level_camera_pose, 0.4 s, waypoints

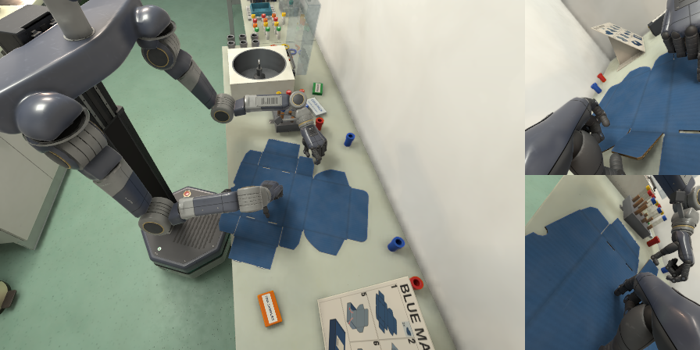R 26 824 449, 22 97 -5, 28 -1 96, 63, tips 11 -7 124, 13 97 125, 6 45 63, -10 43 56, -22 42 51. L 192 792 613, 15 93 -33, -37 36 86, 27, tips 15 -18 106, 16 -76 108, 6 -43 74, -10 -41 66, -22 -39 60. Base. Camera 838, 0 82 57, 100 0 0
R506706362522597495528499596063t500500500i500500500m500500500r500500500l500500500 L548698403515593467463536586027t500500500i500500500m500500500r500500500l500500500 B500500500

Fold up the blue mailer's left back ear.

R506710362520598494529500596048t504512502i502490502m500500501r500501500l501499501 L545693393514593466463537585025t506499499i499500500m500500499r499501500l501500499
